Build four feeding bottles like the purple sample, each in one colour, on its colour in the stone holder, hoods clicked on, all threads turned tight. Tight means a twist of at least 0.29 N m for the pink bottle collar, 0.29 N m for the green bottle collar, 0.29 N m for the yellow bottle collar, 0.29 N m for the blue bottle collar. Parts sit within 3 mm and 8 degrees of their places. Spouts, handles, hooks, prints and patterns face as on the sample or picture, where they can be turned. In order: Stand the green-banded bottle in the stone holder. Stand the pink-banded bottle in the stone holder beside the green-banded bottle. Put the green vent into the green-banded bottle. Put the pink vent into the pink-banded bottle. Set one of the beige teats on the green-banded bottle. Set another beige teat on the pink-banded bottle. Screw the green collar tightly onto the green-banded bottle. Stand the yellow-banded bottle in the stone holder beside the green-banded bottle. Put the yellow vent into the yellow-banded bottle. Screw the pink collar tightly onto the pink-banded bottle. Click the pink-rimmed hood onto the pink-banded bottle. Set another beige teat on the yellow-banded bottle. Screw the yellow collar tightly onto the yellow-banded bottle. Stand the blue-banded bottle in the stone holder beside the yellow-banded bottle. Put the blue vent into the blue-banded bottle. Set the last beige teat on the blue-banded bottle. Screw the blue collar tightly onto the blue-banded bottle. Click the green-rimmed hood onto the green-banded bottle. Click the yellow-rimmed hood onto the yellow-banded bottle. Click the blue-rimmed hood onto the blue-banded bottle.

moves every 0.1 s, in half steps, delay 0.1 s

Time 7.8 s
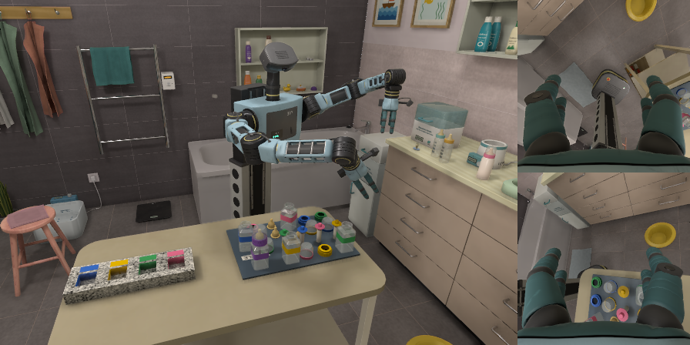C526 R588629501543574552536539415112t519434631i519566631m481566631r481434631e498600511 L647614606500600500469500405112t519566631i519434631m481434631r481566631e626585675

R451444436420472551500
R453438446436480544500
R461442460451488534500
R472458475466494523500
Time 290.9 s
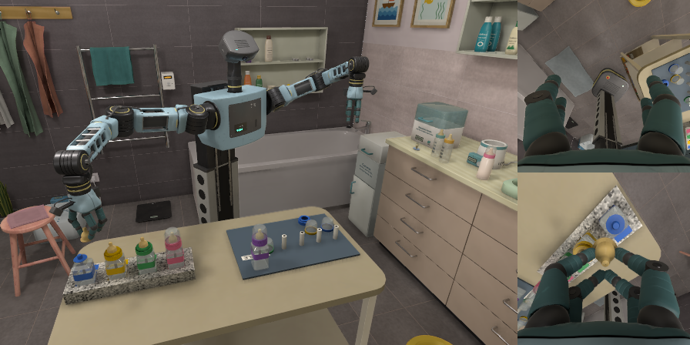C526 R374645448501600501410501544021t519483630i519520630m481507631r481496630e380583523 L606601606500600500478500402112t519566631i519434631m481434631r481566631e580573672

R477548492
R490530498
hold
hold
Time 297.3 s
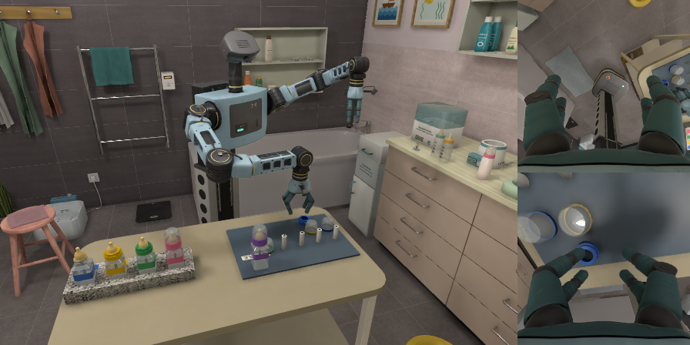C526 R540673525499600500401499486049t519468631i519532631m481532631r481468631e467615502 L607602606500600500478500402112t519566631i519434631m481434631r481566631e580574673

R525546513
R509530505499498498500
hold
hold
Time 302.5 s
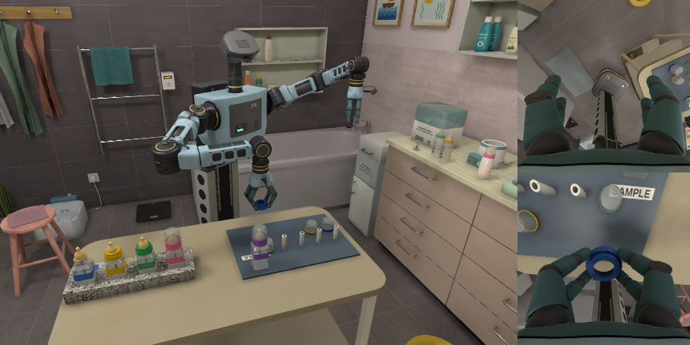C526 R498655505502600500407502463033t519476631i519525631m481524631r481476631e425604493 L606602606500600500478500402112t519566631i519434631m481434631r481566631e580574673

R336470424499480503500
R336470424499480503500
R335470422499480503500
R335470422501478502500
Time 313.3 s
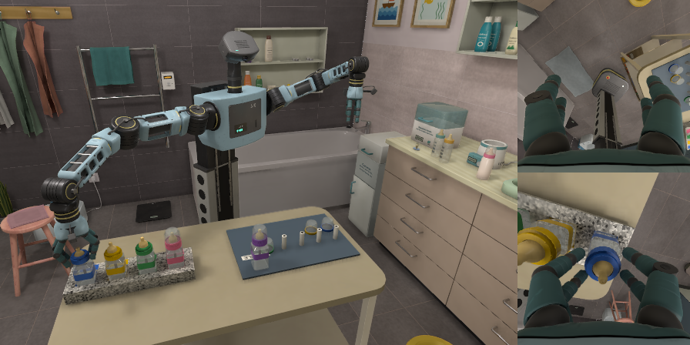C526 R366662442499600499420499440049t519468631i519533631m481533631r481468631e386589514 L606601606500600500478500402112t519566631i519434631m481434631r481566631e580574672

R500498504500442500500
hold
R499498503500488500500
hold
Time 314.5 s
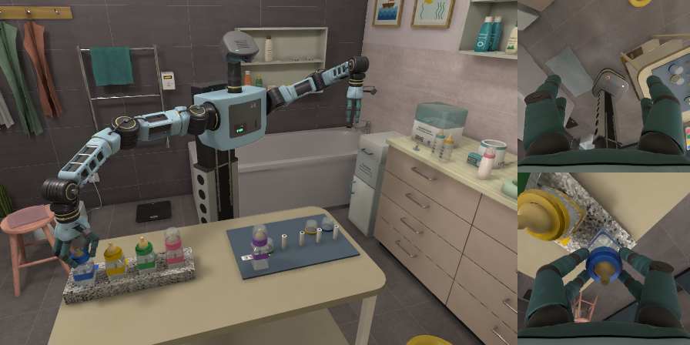C526 R366662442500600500444500417037t519474631i519527631m481527631r481474631e386589514 L606601606500600500478500402112t519566631i519434631m481434631r481566631e580574672

R501500502500594500500t500499500i500501500m500499500r500505500
R501500502500616500500t500502500i500498500m500498500r500502500e498504501
R501500502500636500500t500505498i500492498m500493498r500506498
R501500502500650500500t500509498i500486497m500488497r500510497
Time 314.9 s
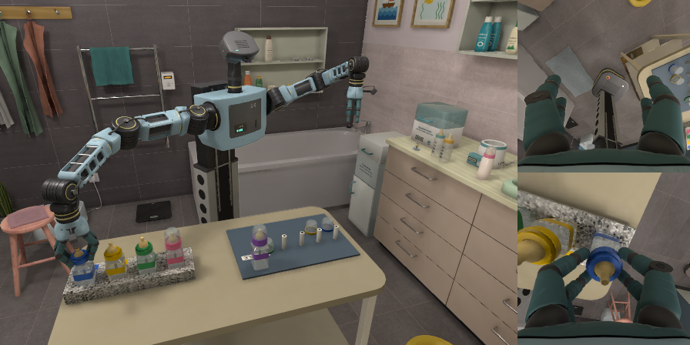C526 R366662442500600500411500454036t519474631i519527631m481527631r481476631e387589514 L606601606500600500478500402112t519566631i519434631m481434631r481566631e580574672

R499500503500658500500t500510497i500485496m500486496r500512496
R502498504500662500500t500509498m500487497
R502498504500662500500
R501498502500662500500
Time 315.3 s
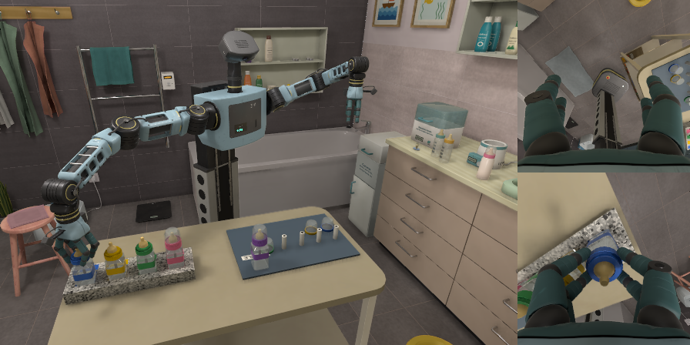C526 R366662442500600500407500537033t519476631i519525631m481525630r481477631e387589513 L606601606500600500478500402112t519566631i519434631m481434631r481566631e580574672

R501500502501662502500
R501500502501662502500
R501498502500662500500e498504501
R499498503500662500500
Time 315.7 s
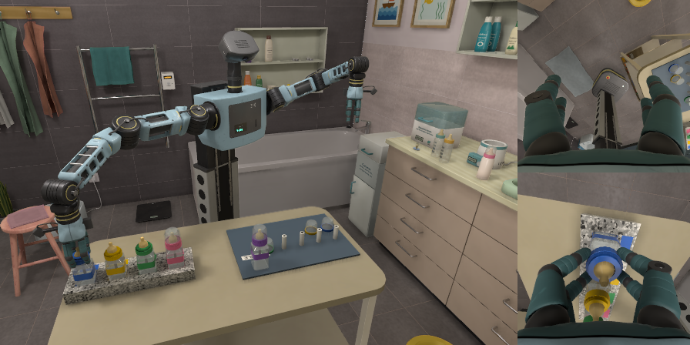C526 R366662442500600501469499595033t519476631i519525631m481525631r481477631e387589513 L606601606500600500478500402112t519566631i519434631m481434631r481566631e580574672

R499498503500662500500
R499500503500664500500
R501500502501664502500
R501500502500664500500
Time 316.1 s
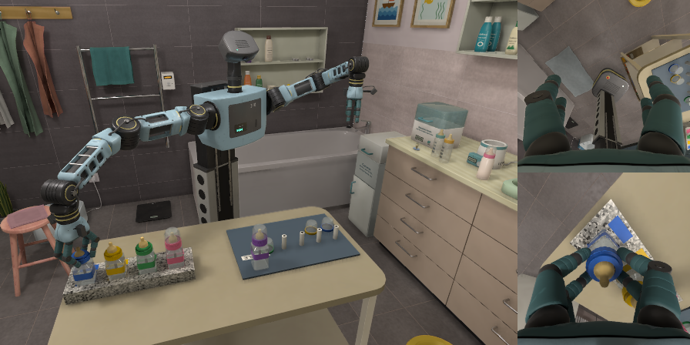C526 R366663442500600500554500584033t519476631i519525631m481525631r481477631e387589513 L606601606500600500478500402112t519566631i519434631m481434631r481566631e580574672

R501498502500662500500
R499500503500662500500
R499498503500662500500
R499500503500662500500
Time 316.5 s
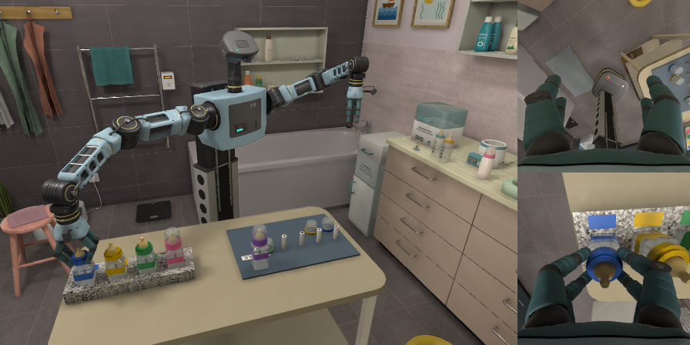C526 R366663441500600500599500512033t519476631i519525631m481525631r481477631e388589512 L606601606500600500478500402112t519566631i519434631m481434631r481566631e580574672

R499500503500662500500
R499498503500660500500e498504501
R499498503500652500500
R499498503500638500500
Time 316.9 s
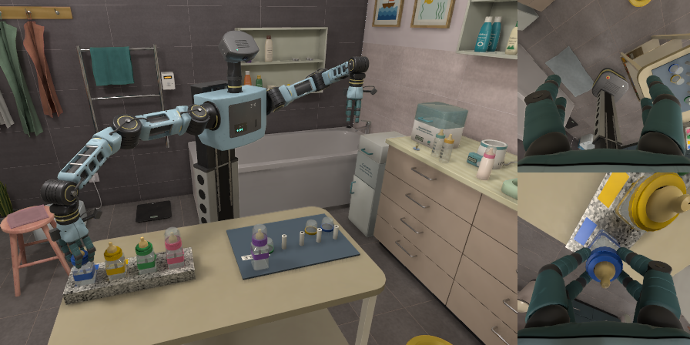C526 R366663441500600500572500431033t519476631i519525631m481525631r481477631e388588512 L606601606500600500478500402112t519566631i519434631m481434631r481566631e580574672

R500500504500614500500
R500500504500588500500
R500498504500556500500
hold
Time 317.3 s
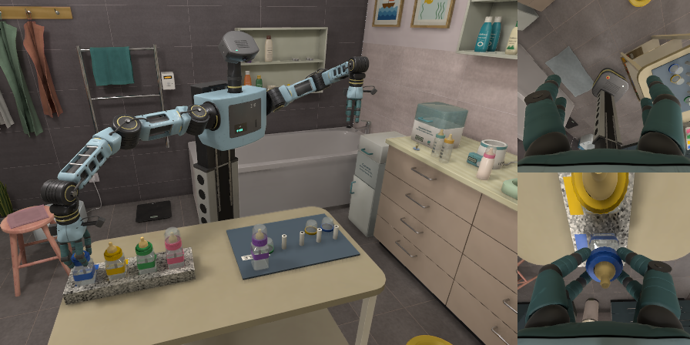C526 R366663442500600500520500402033t519476631i519525631m481525631r481477631e388588512 L606601606500600500478500402112t519566631i519434631m481434631r481566631e580574672

Rt500507499i500489497m500490498r500509498
Rt500506498i500491497m500492498r500507498
hold
hold
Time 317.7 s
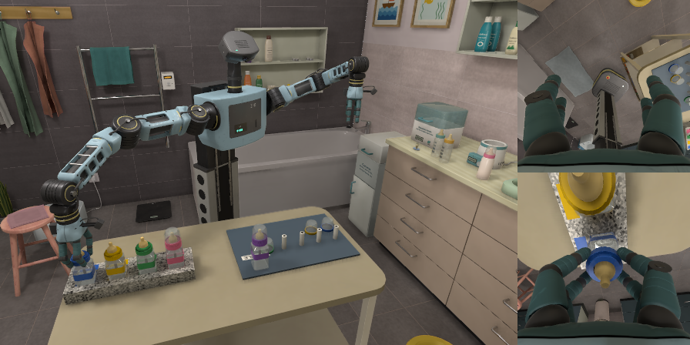C526 R366663442500600500511500401034t519476631i519525631m481525631r481477631e388588512 L606601606500600500478500402112t519566631i519434631m481434631r481566631e580574672

Rt500506499
hold
R502496506
hold
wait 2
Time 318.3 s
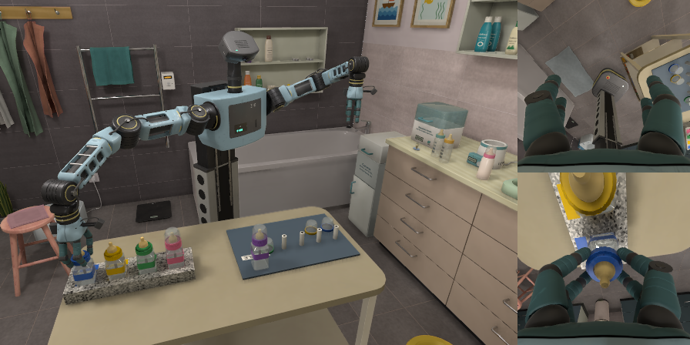C526 R366663442500600500512500401034t519476631i519525631m481525631r481477631e387588513 L606601606500600500478500402112t519566631i519434631m481434631r481566631e580574672

R502498504
hold
hold
R502496504500498500500t500504499i500494499m500495499r500505499
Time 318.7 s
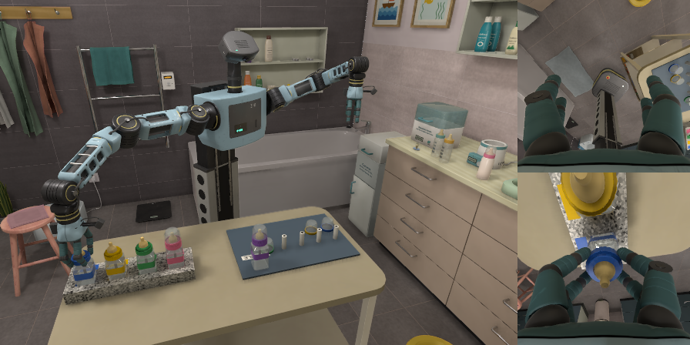C526 R366663442500600500512500401034t519476631i519525631m481525631r481477631e387588513 L606601606500600500478500402112t519566631i519434631m481434631r481566631e580574672

R502496504500494500500t500501500i500499500m500499500r500501500
R502494504500484500500t500498500i500502500m500502500r500498500
R501494502500472500500t500496500i500504500m500504500r500496500
R501494502500448500500t500493500i500506500m500507500r500492500
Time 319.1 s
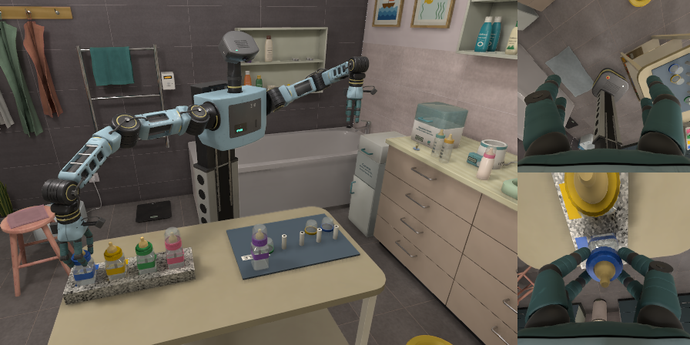C526 R366663442500600500516500401037t519474631i519527631m481527631r481475631e387588513 L606601606500600500478500402112t519566631i519434631m481434631r481566631e580574672

R501494502500422500500i500506500
R500496504500392500500i500503500m500503500
R500498504500370500500
R499498503500356500500
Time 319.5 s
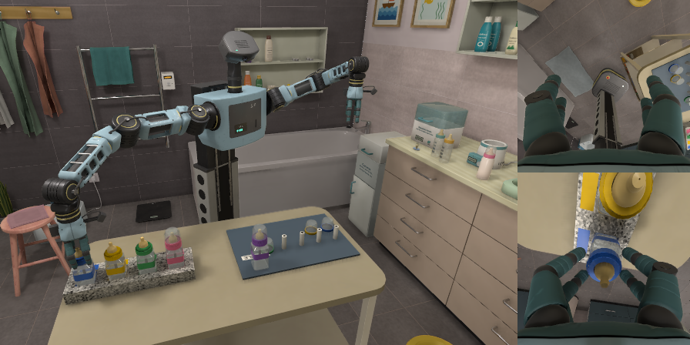C526 R367662442500600500556500417048t519468631i519532631m481532631r481468631e387587513 L606601606500600500478500402112t519566631i519434631m481434631r481566631e580574672

R499498503500350500500
R499498503500348500500
R501498502500348500500e495508504
R499498503500348500500
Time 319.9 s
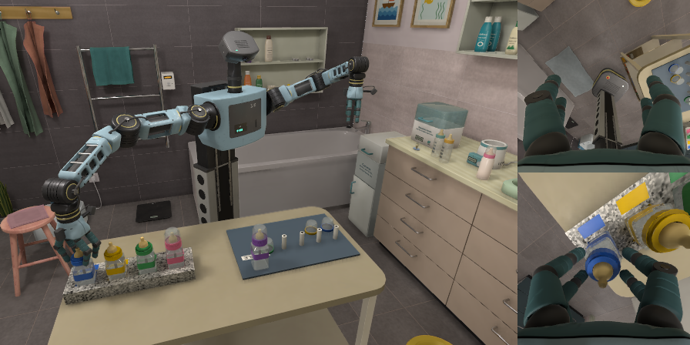C526 R366662442500600500599500484049t519468631i519532631m481532631r481468631e387587513 L606601606500600500478500402112t519566631i519434631m481434631r481566631e580574672

R501498502500348500500
R499498503500348500500
R501498502500346500500
R501498502500346500500
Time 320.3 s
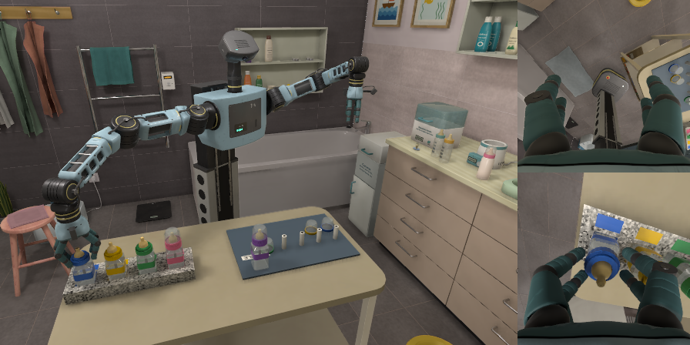C526 R366662442500600500579500562049t519468631i519532631m481532631r481468631e386588514 L606601606500600500478500402112t519566631i519434631m481434631r481566631e580573672

R501498502500346500500
R499498503498348501500
R499498503498348501500
R500498504500348500500
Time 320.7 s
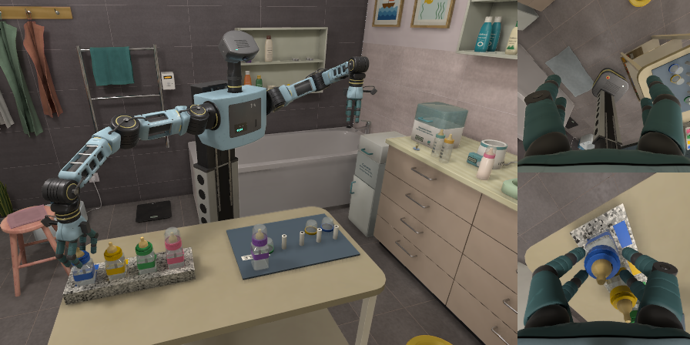C526 R367662442500600500507500600049t519468631i519532631m481532631r481468631e386588514 L606601606500600500478500402112t519566631i519434631m481434631r481566631e580573672

R500498504500348500500e495506504
R499498503500348500500
R501498502500348500500
R499498503500348500500
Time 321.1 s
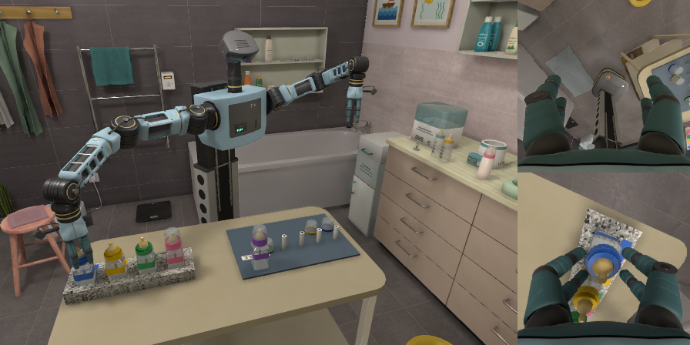C526 R366662442500600500431500573049t519468631i519532631m481532631r481468631e386589514 L606601606500600500478500402112t519566631i519434631m481434631r481566631e580573672

R499498503500348500500
R499498503500348500500
R501498502499348498500
R501498502499354498500
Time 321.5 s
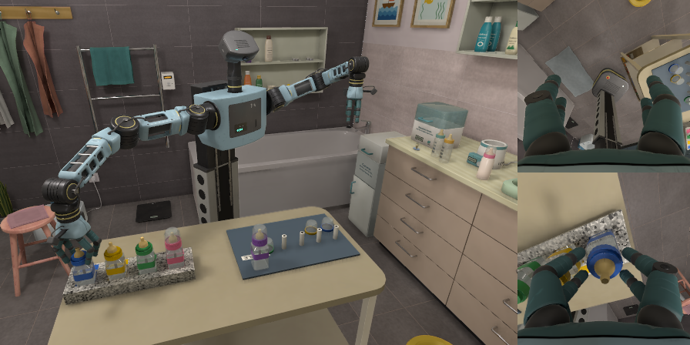C526 R366662442500600500400500499049t519468631i519532631m481532631r481468631e386589514 L606601606500600500478500402112t519566631i519434631m481434631r481566631e580573672

R501498502500362500500
R499498503500384500500
R499498503500410500500
R499498503500444500500
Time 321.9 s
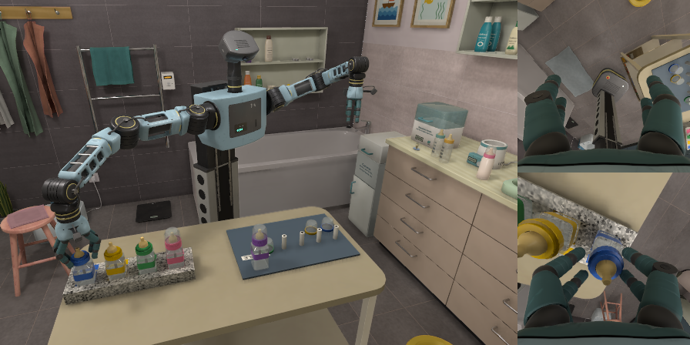C526 R366662442500600500426500433049t519468631i519532631m481532631r481468631e386589514 L606601606500600500478500402112t519566631i519434631m481434631r481566631e580573672

R501498502500470500500
hold
hold
hold
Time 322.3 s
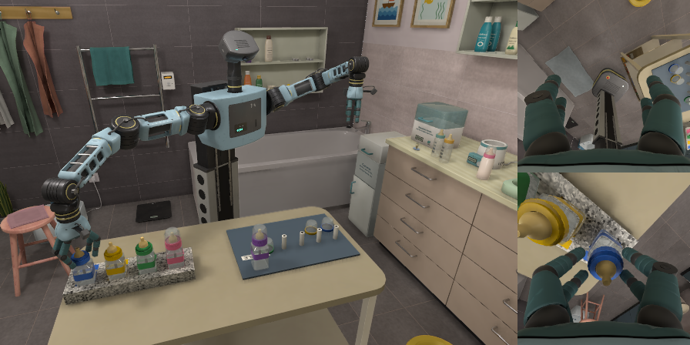C526 R366662442500600500440500420049t519468631i519532631m481532631r481468631e386589514 L606601606500600500478500402112t519566631i519434631m481434631r481566631e580573672

hold
R499500503500504500500t500505500i500495500m500495500r500505500
R499502503500508500500
R499502503500514500500t500505500i500495500r500505500
R501502502500522500500t500505500i500495500m500496500r500505500e498508501
R501500502500542500500t500505500i500495500m500496500r500505500
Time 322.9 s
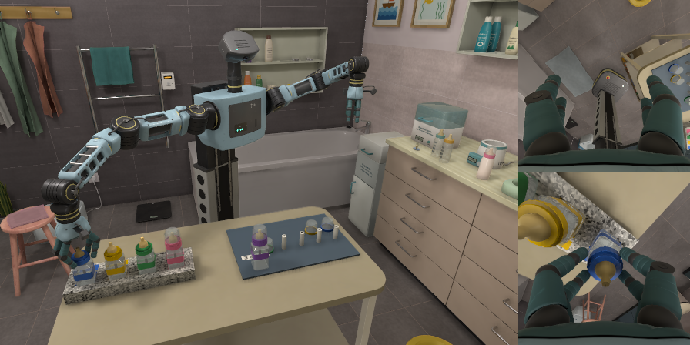C526 R366662442500600500437500422040t519472631i519529631m481528631r481472631e387589514 L606601606500600500478500402112t519566631i519434631m481434631r481566631e580573672

R501500502500564500500t500505500i500499500m500496500r500505500
R501498502500592500500t500503500i500501500m500501500r500499500
R501498502500614500500t500503499i500494499m500495499r500505499
R500498500500634500500t499505498i500487497m500489497r500510497
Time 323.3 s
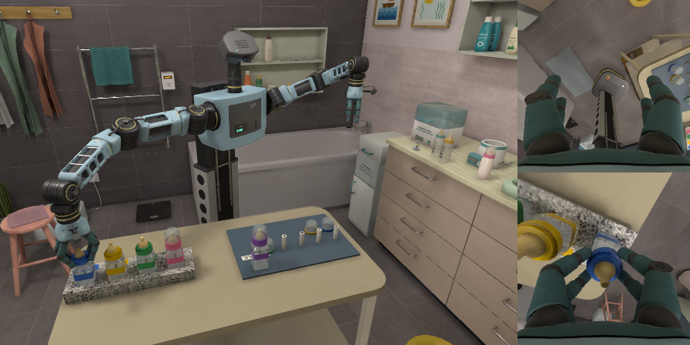C526 R367663442500600500417501444035t519477631i519527631m481527631r481475631e387590514 L606601606500600500478500402112t519566631i519434631m481434631r481566631e580574672

R500500500498646501500t499508497i500483496m500484496r500514496
R498500501498654501500i500485496m500486496
R498498501498658501500i500487496m500487497
R498498501500658500500
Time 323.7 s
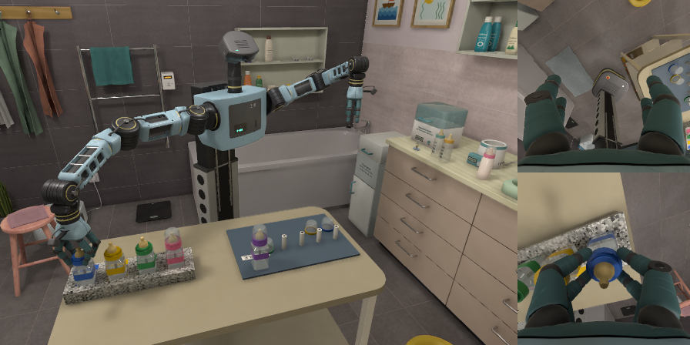C526 R367663442500600500401500516032t518477631i519525631m481525631r481476631e387589513 L606601606500600500478500402112t519566631i519434631m481434631r481566631e580574672

R498498501500658500500
R498500501500658500500e500504496
R496498502500660500500
R496498502500660500500
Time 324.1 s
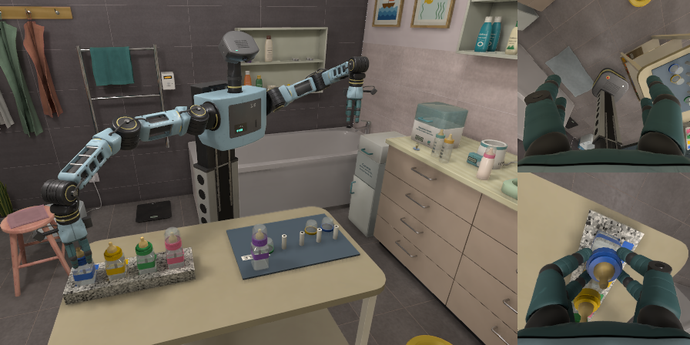C526 R366663441500600500448500585032t518477631i519525631m481525631r481476631e387589513 L606601606500600500478500402112t519566631i519434631m481434631r481566631e580574672

R497498503500660500500
R497500503501658502500
R498500505501658502500
R496500506501658502500
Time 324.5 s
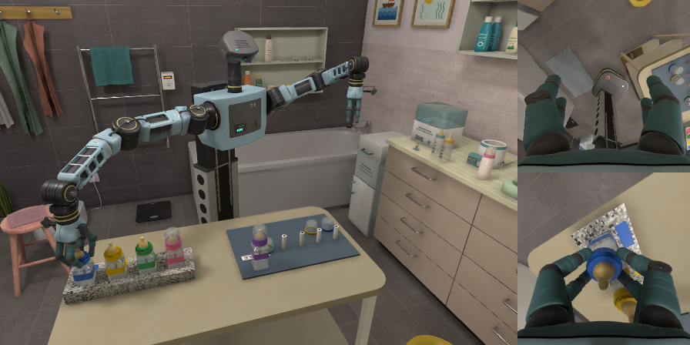C526 R366663441500600500531500595032t518477631i519525631m481525631r481476631e388589512 L606601606500600500478500402112t519566631i519434631m481434631r481566631e580574672

R498498505500658500500
R498498505500658500500e497502503
R499498507500658500500
R500498506500648500500
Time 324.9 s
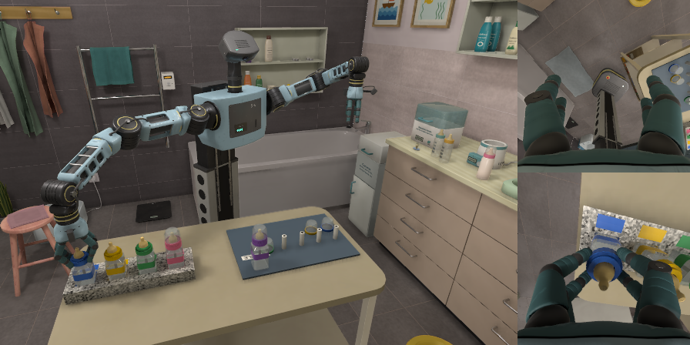C526 R365663442500600500592500538032t518477631i519525631m481525631r481476631e388589512 L606601606500600500478500402112t519566631i519434631m481434631r481566631e580574672

R500498506500636500500
R502498506500612500500
R502498504500586500500
R502498504500554500500
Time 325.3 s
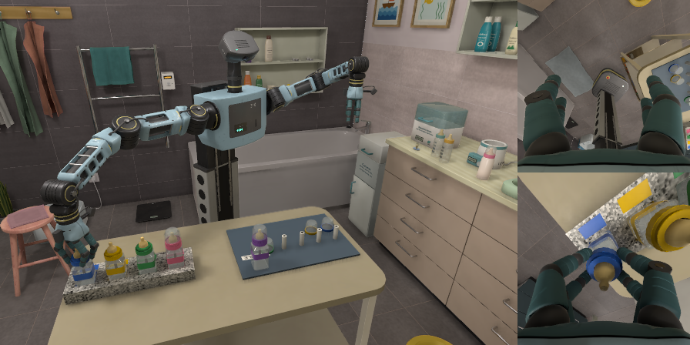C526 R366663442500600500593500464032t518477631i519525631m481525631r481476631e387589513 L606601606500600500478500402112t519566631i519434631m481434631r481566631e580574672

hold
hold
hold
hold
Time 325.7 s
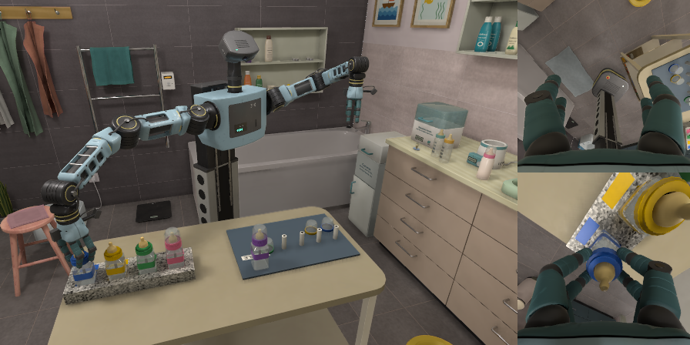C526 R366663442500600500582500443032t518477631i519525631m481525631r481476631e387588513 L606601606500600500478500402112t519566631i519434631m481434631r481566631e580574672

hold
R500498504500514500500
R500498504500532500500
R500498504500558500500
R502498504500578500500
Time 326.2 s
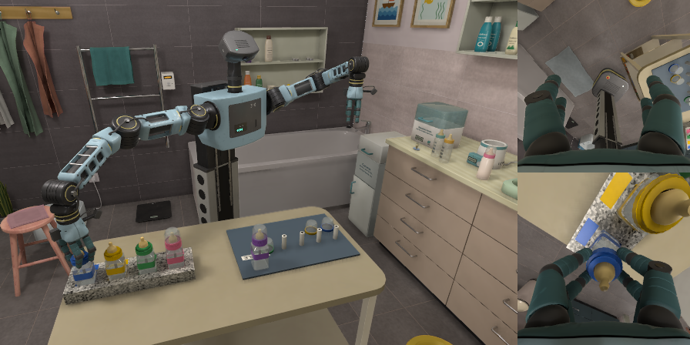C526 R366663442500600500579500438032t518477631i519525631m481525631r481476631e387588513 L606601606500600500478500402112t519566631i519434631m481434631r481566631e580574672

R502498504500596500500
R502500504500604500500
R502498504500594500500
R502498504500576500500
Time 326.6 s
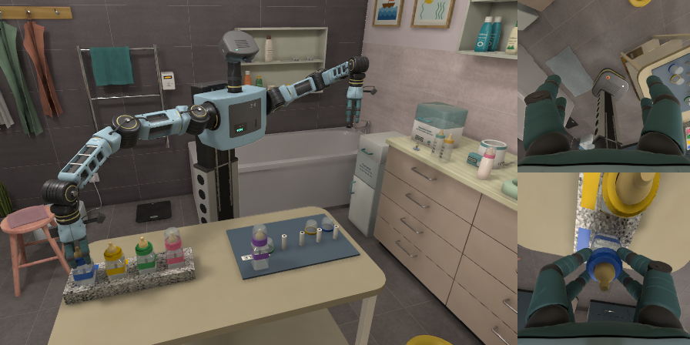C526 R366663442500600500542500409032t518477631i519525631m481525631r481476631e387588513 L606601606500600500478500402112t519566631i519434631m481434631r481566631e580574672

R502498504500550500500
hold
hold
hold
